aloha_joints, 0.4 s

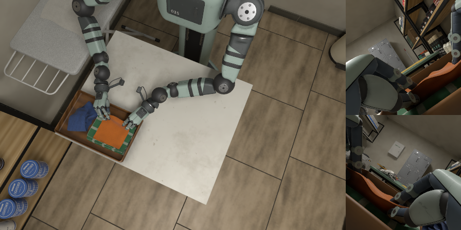R joints 39 53 98 93 -30 6 -104, 571 -175 38, 58 46 -67, 72 11 69, 2, tips 13 29 106, 19 42 106, 4 44 106, -9 37 46. L joints 38 11 97 79 -43 28 -126, 572 -83 42, 62 -41 -66, -72 3 -69, 1, tips 12 -28 106, 20 -42 106, 1 -42 106, -9 -36 47. Torso joints 759. Base. Camera 699 209 1065, -24 -11 -96, -41 91 -1
[0.658, 0.195, 1.689, 1.387, -0.758, 0.485, -2.202, 0.01, 0.012, -0.028, 0.106, 0.020, -0.042, 0.106, 0.001, -0.042, 0.106, -0.009, -0.036, 0.047, 0.679, 0.930, 1.713, 1.629, -0.528, 0.098, -1.815, 0.02, 0.013, 0.029, 0.106, 0.019, 0.042, 0.106, 0.004, 0.044, 0.106, -0.009, 0.037, 0.046, 0.759, 0.000, 0.000, 0.000]

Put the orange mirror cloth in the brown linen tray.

[0.673, 0.196, 1.695, 1.391, -0.744, 0.497, -2.196, 0.25, 0.013, -0.021, 0.104, 0.020, -0.056, 0.106, 0.005, -0.058, 0.105, -0.009, -0.034, 0.055, 0.698, 0.929, 1.716, 1.630, -0.509, 0.107, -1.806, 0.26, 0.013, 0.021, 0.104, 0.020, 0.057, 0.105, 0.006, 0.058, 0.105, -0.009, 0.034, 0.054, 0.759, 0.000, 0.000, 0.000]
